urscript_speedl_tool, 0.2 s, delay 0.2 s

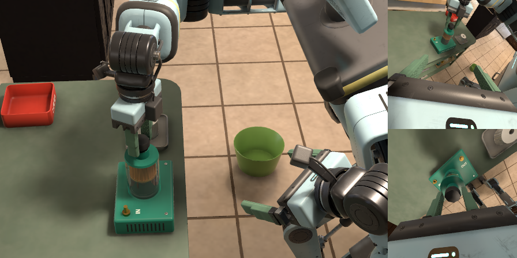R -108 802 849, -1 100 -1, 40 1 92, 43. L 122 696 645, -54 53 65, 66 -21 72, 110. Base. Camera 1786, 0 67 74, 100 0 0

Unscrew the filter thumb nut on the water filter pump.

speedl(in_tool([-0.002, 0.000, 0.002, 0.01, 0.03, 2.09]), a=5) # right
rq_move(154) # right
speedl(in_tool([0.000, 0.000, 0.000, 0.00, 0.00, 0.00]), a=5) # left
rq_move(0) # left
set_base([0.000, 0.000, 0.00])
